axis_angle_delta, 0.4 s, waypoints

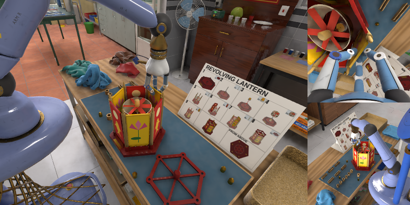R 538 -163 1018, -3 0 -100, 100 0 -3, 1, tips 0 -12 146, 6 4 144, -5 4 145. Base. Camera 187 -594 1396, 49 61 -62, 80 -60 4

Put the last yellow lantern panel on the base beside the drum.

position: 0.0 0.0 -0.8; rotation: -0.26 -0.96 0.13 0.9; gripper: 1.5; thumb: 0.0 2.1 -1.2; index: -2.2 -1.4 -1.7; middle: 2.2 -1.5 -1.9
base: 0.0 0.1 0.0
